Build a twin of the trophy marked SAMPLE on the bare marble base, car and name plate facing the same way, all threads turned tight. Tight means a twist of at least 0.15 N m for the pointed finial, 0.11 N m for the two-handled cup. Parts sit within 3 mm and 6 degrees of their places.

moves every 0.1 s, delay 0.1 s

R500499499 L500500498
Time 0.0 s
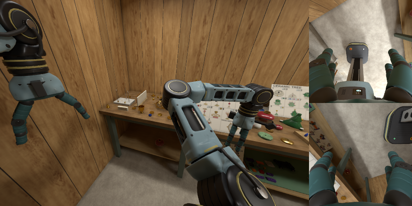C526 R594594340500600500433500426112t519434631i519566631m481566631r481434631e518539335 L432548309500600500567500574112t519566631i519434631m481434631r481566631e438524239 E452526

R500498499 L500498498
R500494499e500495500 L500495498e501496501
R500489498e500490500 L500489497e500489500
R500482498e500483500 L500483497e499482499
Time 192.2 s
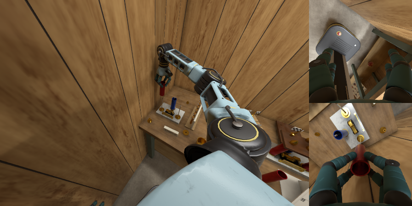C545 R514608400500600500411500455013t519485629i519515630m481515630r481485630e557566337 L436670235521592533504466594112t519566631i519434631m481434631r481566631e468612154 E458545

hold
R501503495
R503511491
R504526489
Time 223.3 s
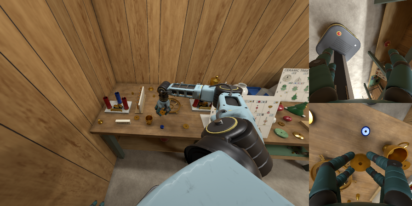C545 R514648372500600501404500472023t519481630i519520631m481519630r481479631e574574329 L436670235521592533504466594112t519566631i519434631m481434631r481566631e468612154 E458545

R498442512500489500500
R498448511500490500500
R498461508500492500500
R499473505
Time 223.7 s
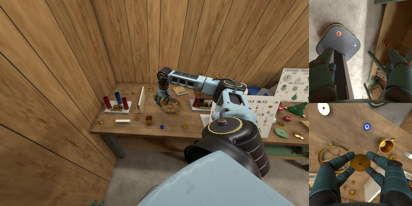C545 R514629377500600500409500459022t519481630i519520631m481519630r481479631e574570330 L436670235521592533504466594112t519566631i519434631m481434631r481566631e468612154 E458545

R499485502
R500492500500499499500
hold
hold
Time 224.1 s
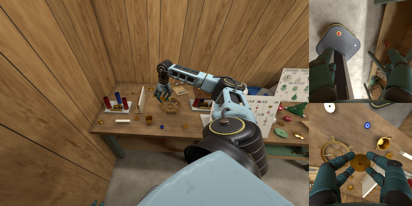C545 R513622379500600500410500456022t519481630i519520631m481518630r481479631e573569331 L436670235521592533504466594112t519566631i519434631m481434631r481566631e468612154 E458545

hold
B501500501
B505496507
B513488520
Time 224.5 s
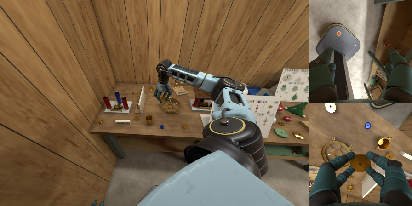C545 R513622379501600500411500455022t519481630i519520631m481518630r481479631e572570331 L436670235521592533504466594112t519566631i519434631m481434631r481566631e468612154 E458545

B524479535
Rm500489496r500516494 B534472549
B542467560
B548462568
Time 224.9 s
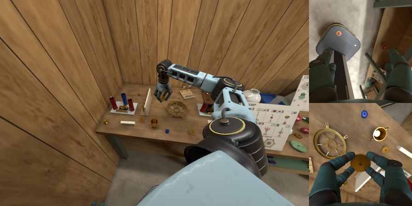C545 R513621379500600500411501455022t519482630i519520631m481518630r481479631e572570333 L436670236520592534504465594112t519566631i519434631m481434631r481566631e468612156 E458545

B551460572
B552459574
B551461573
B547463568
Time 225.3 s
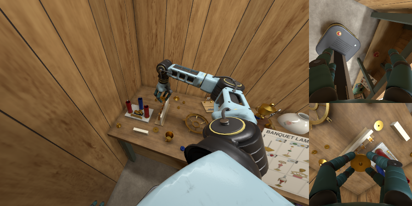C545 R513622379500600500411500455021t519482630i519520631m481518630r481479630e572570331 L436670235520592533504466594112t519566631i519434631m481434631r481566631e468612154 E458545

B541467559
B533473548
B524480535
B514489520
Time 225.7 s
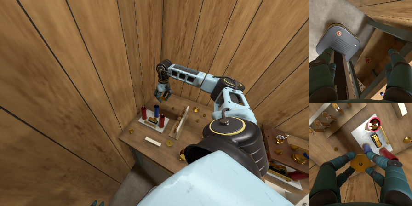C545 R513622378501600499411500455021t519482630i519520631m481518630r481479630e573569329 L436670234521592533504466594112t519566631i519434631m481434631r481566631e468612152 E458545

hold
hold
hold
hold
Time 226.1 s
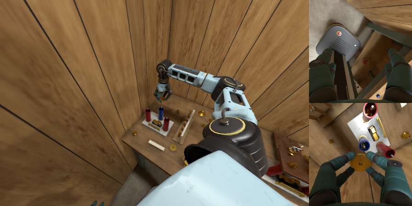C545 R513622378501600500411501455022t519482630i519520631m481519630r481479630e573569330 L436670234521592533504465594112t519566631i519434631m481434631r481566631e469612153 E458545

hold
hold
hold
hold
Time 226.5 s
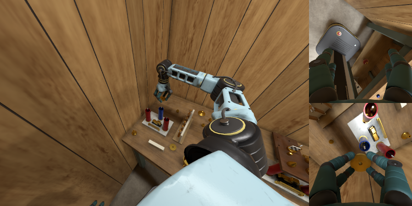C545 R513622379501600500411500455022t519481630i519520631m481520630r481479630e572570331 L436670235521592533504466594112t519566631i519434631m481434631r481566631e468612154 E458545

R497501497
R493505497500499500500
R491508498
R490508497
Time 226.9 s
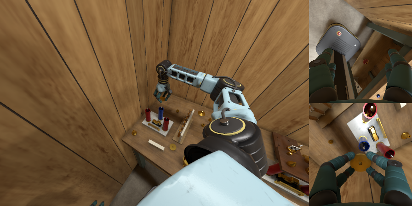C545 R512623379501600500411500455022t519481630i519520631m481520630r481479630e572570331 L436670235520592533504466594112t519566631i519434631m481434631r481566631e468612154 E458545

R493506497501499501500
hold
hold
R500499499500500500500
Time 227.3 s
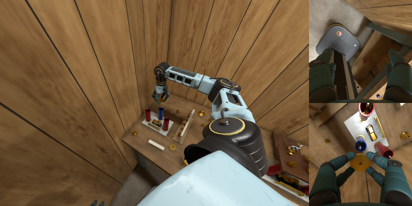C545 R510625378500600500411500454022t519481630i519520631m481520630r481479630e571571331 L436670235521592533504466594112t519566631i519434631m481434631r481566631e468612154 E458545

hold
hold
hold
R502501496
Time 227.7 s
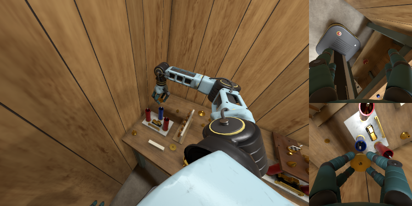C545 R510625378500600500411500454022t519481630i519520631m481520630r481479630e570571331 L436670235521592533504466594112t519566631i519434631m481434631r481566631e468612154 E458545

R503504493
R506510488
R507515486
R506516488
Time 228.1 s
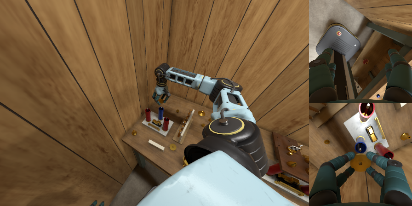C545 R511627376500600500411500454022t519481630i519520631m481520630r481479630e572571331 L436670235521592533504466594112t519566631i519434631m481434631r481566631e468612154 E458545

R504514492
hold
hold
hold
